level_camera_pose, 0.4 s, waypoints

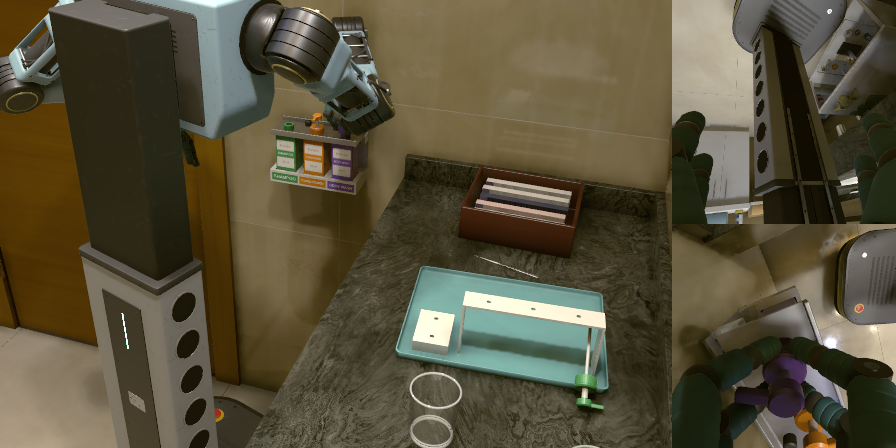R 30 690 1632, 0 100 0, -65 0 -76, 5, tips 19 -9 129, 19 12 129, -19 11 130, -19 -10 130. L -369 720 1489, 7 82 -56, 99 -13 -7, 112, tips 19 66 131, 19 -66 131, -19 -66 131, -19 66 131. Base. Camera 1644, 1 51 86, 100 -1 0
R507672658500600500435500424005t500500500i500500500m500500500r500500500 L408680622507582444599487493112t500500500i500500500m500500500r500500500 B500500500

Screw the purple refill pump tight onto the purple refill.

R507672658500600500400500502000t499508496i500486494m500484493r500515493
